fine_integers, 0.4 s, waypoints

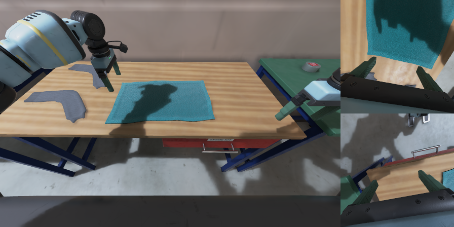R 428 -417 958, 0 0 -100, 0 100 0, 110. L 657 259 934, 3 0 -100, -100 -1 -3, 110. Base. Head 0 52. Camera 206 0 1252, 62 0 -78, 0 -100 0
42825,-41744,95781,0,31387,10,11000,65657,25867,93403,-22170,21945,-382,11000,0,0,0,-14,9009

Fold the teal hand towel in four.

41577,-47439,95505,-2601,30648,1408,11000,65359,25973,93581,-22356,22013,-118,11000,1,1,0,-17,9010
